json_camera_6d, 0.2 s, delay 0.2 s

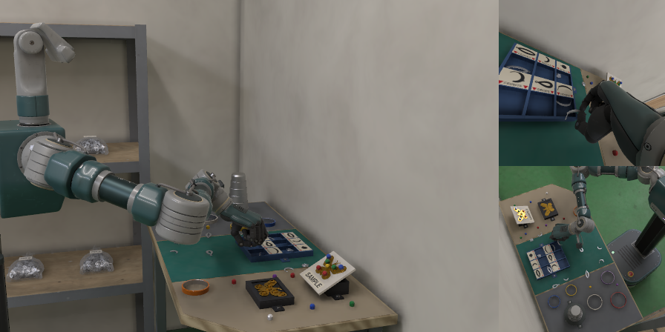R 11 226 1455, 17 97 18, 97 -13 -20, 0, tips 17 38 106, 19 52 108, 6 44 69, -10 41 61, -22 40 55. Base. Camera 573, 1 -98 -22
{"arm": {"position": [0.011, 0.226, 1.455], "rotation": [0.166, -0.209, 0.964, 0.971, -0.134, -0.196], "gripper": 0.000, "thumb": [0.017, 0.038, 0.106], "index": [0.019, 0.052, 0.108], "middle": [0.006, 0.044, 0.069], "ring": [-0.010, 0.041, 0.061], "little": [-0.022, 0.040, 0.055]}, "base": [0.000, 0.000, 0.000]}

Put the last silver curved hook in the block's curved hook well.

{"arm": {"position": [0.028, 0.241, 1.471], "rotation": [0.094, 0.043, 0.995, 0.995, 0.028, -0.096], "gripper": 0.000, "thumb": [0.018, 0.039, 0.105], "index": [0.019, 0.051, 0.108], "middle": [0.006, 0.044, 0.069], "ring": [-0.010, 0.041, 0.062], "little": [-0.021, 0.039, 0.056]}, "base": [0.000, 0.000, 0.000]}
